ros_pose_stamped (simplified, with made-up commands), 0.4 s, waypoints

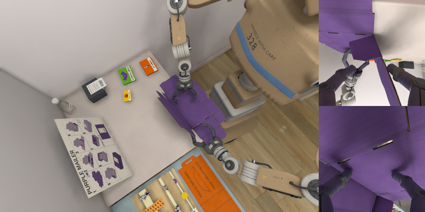R 385 -54 18, 16 49 -86, -95 31 0, 76, tips 0 -46 146, 0 46 146. L 411 144 91, 15 -86 -48, 97 23 -10, 59, tips 0 37 146, 0 -38 146. Base. Camera 603 254 971, -7 -34 -94, -92 39 -7
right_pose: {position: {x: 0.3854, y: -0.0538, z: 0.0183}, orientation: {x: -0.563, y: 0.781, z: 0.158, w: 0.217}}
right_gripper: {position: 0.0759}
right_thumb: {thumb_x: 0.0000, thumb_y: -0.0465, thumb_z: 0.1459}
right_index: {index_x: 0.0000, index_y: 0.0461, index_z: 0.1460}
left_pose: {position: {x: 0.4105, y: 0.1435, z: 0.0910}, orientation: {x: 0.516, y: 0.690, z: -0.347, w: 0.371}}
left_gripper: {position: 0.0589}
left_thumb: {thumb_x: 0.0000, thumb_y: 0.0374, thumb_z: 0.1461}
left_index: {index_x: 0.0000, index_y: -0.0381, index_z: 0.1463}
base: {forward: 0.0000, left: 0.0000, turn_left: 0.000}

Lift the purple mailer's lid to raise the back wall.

right_pose: {position: {x: 0.3829, y: -0.0546, z: 0.0226}, orientation: {x: -0.561, y: 0.785, z: 0.153, w: 0.214}}
right_gripper: {position: 0.0861}
right_thumb: {thumb_x: 0.0000, thumb_y: -0.0515, thumb_z: 0.1459}
right_index: {index_x: 0.0000, index_y: 0.0508, index_z: 0.1470}
left_pose: {position: {x: 0.3948, y: 0.1500, z: 0.1174}, orientation: {x: 0.551, y: 0.720, z: -0.287, w: 0.310}}
left_gripper: {position: 0.0680}
left_thumb: {thumb_x: 0.0000, thumb_y: 0.0435, thumb_z: 0.1457}
left_index: {index_x: 0.0000, index_y: -0.0424, index_z: 0.1463}
base: {forward: 0.0005, left: -0.0009, turn_left: 0.000}
